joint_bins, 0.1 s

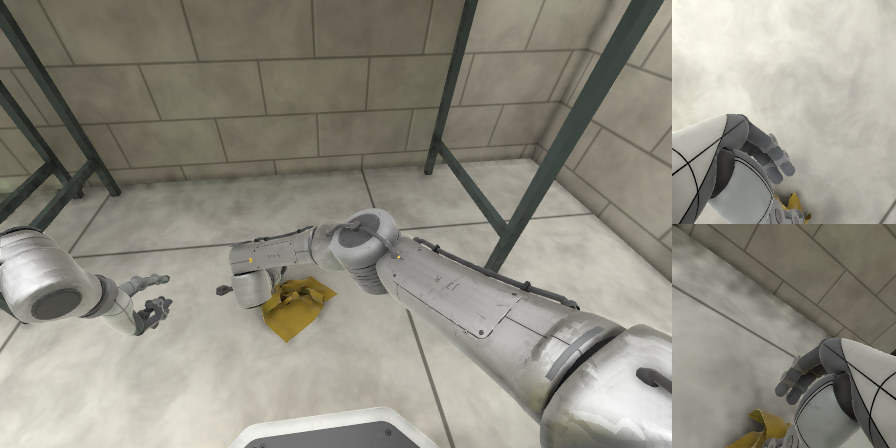R joints 75 -4 -103 44 -144 61 -73, 680 113 46, 20 -5 -98, 95 -22 21, 45, tips 14 20 134, 25 81 135, 7 81 135, -11 43 71. L joints 37 82 -51 120 -112 57 26, 525 308 252, 79 -36 -50, 46 -20 87, 35, tips 14 -25 134, 26 -76 136, 7 -76 135, -11 -43 71. Torso joints 75. Base. Camera 134 -9 780, 72 -9 -69, -12 -99 0

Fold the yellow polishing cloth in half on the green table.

125 127 131 125 124 127 126 110 128 128 128 128 128 128 128 128 128 128 128 128 128 128 128 128 128 128 128 86 128 128 128 128 128 128 128 128 128 128 128 128 128 128 128 128
